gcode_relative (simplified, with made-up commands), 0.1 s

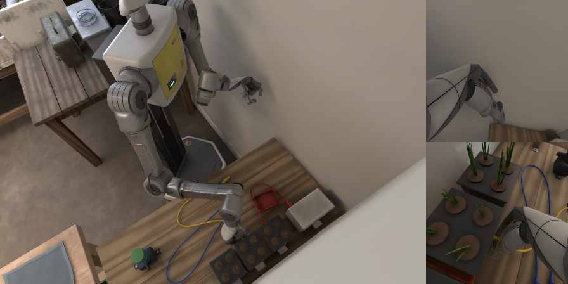R 548 -471 882, 54 18 -82, -55 -67 -50, 0, tips 18 40 121, 19 62 123, 7 49 68, -11 47 60. L 463 57 1145, 77 -28 -57, -34 -94 0, 13, tips 16 -30 122, 18 -71 123, 7 -47 80, -11 -43 71. Base. Camera 580 -657 2023, -23 45 -86, 94 32 -9

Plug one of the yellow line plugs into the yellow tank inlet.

T1 G91 G1 X-3.2 Y2.3 Z0.5
T1 M100 (thumb) -1.0 -7.0 4.0
T1 M100 (index) -2.0 6.1 4.0
T2 G91 G1 X0.8 Y-0.6 Z-0.3 A0.0 B0.0 C0.0 S12.7
M100 (base) 0.3 -0.2 0.0
